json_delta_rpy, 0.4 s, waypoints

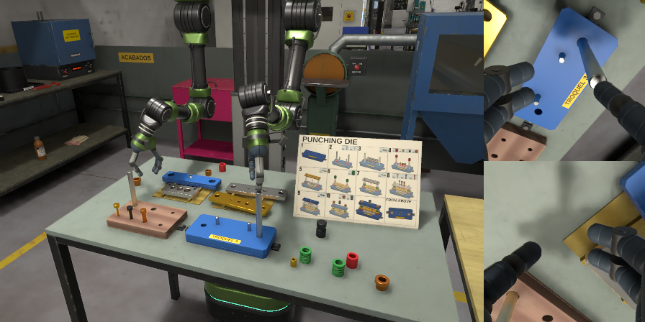R 455 -278 972, 0 0 -100, -77 64 0, 38, tips 0 -28 145, 12 27 147, -12 27 147. L 625 201 1080, 0 0 -100, 93 38 0, 49, tips 0 34 145, 12 -33 147, -12 -32 146. Base. Camera 1504 453 1540, -87 -29 -40, -31 95 -2

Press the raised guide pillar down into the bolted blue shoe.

{"right": {"position": {"x": 0.2, "y": -0.1, "z": -0.2}, "rotation": {"roll": 0.1, "pitch": 0.0, "yaw": 0.0}, "thumb": {"thumb_x": 0.0, "thumb_y": -0.3, "thumb_z": 0.1}, "index": {"index_x": 0.0, "index_y": -0.1, "index_z": 0.1}, "middle": {"middle_x": 0.0, "middle_y": -0.5, "middle_z": 0.3}}, "left": {"position": {"x": -1.1, "y": 0.6, "z": -12.0}, "thumb": {"thumb_x": 0.0, "thumb_y": 0.1, "thumb_z": -0.1}, "index": {"index_x": 0.0, "index_y": -0.3, "index_z": 0.0}, "middle": {"middle_x": 0.0, "middle_y": 0.2, "middle_z": -0.1}}, "base": {"forward": 0.1, "left": -0.1, "turn_left": 0.0}}
